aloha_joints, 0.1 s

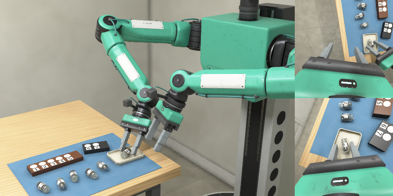R joints 100 26 -125 114 -146 51 -83, 607 -48 25, 62 23 -75, 35 -94 -1, 40. L joints 99 40 -103 111 -110 63 -123, 626 117 130, 44 -17 -88, -36 -93 0, 72. Torso joints 622. Camera 1298 940 680, -58 -73 -36, -78 62 -1
[1.720, 0.690, -1.795, 1.936, -1.926, 1.107, -2.148, 0.65, 1.739, 0.448, -2.189, 1.982, -2.545, 0.894, -1.441, 0.37, 0.622]

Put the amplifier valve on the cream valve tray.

[1.720, 0.690, -1.795, 1.937, -1.926, 1.107, -2.147, 0.65, 1.793, 0.463, -2.177, 2.020, -2.488, 0.904, -1.464, 0.37, 0.623]
